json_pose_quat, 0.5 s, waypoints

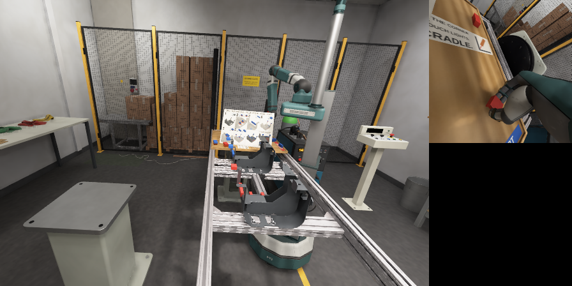R 373 -222 48, -6 -13 -99, 90 -43 0, 23, tips 15 26 124, 21 64 125, 4 63 126. Base. Camera -134 1434 517, 50 -80 -34, -84 -54 5
{"arm": {"position": [0.373, -0.222, 0.048], "rotation": [0.040, 0.842, 0.534, -0.062], "gripper": 0.023, "thumb": [0.015, 0.026, 0.124], "index": [0.021, 0.064, 0.125], "middle": [0.004, 0.063, 0.126]}, "base": [0.000, 0.000, 0.000]}

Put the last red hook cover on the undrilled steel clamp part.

{"arm": {"position": [0.373, -0.222, 0.177], "rotation": [0.039, 0.842, 0.535, -0.062], "gripper": 0.008, "thumb": [0.017, 0.046, 0.118], "index": [0.020, 0.051, 0.121], "middle": [0.005, 0.056, 0.123]}, "base": [0.000, 0.000, -0.001]}
